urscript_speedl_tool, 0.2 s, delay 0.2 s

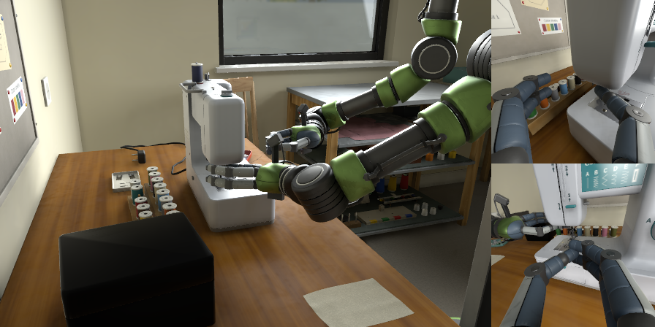R 64 296 950, -80 7 -60, -60 0 80, 0, tips 0 0 142, 12 2 145, -12 2 145. L -44 292 774, -89 5 46, 46 17 87, 65, tips 0 42 145, 12 -41 147, -12 -40 147. Base. Camera 433, 0 34 94, 100 0 0

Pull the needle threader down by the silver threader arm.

speedl(in_tool([0.000, 0.000, 0.000, 0.00, 0.00, 0.00]), a=5) # right
rq_move(254) # right
set_thumb([0.000, 0.000, 0.000]) # right
set_index([0.000, 0.000, 0.000]) # right
set_middle([0.000, 0.000, 0.000]) # right
speedl(in_tool([0.002, 0.011, 0.006, 0.00, 0.00, 0.00]), a=5) # left
rq_move(122) # left
set_thumb([0.000, 0.000, 0.000]) # left
set_index([0.000, 0.000, 0.000]) # left
set_middle([0.000, 0.000, 0.000]) # left
set_base([0.000, 0.000, 0.00])
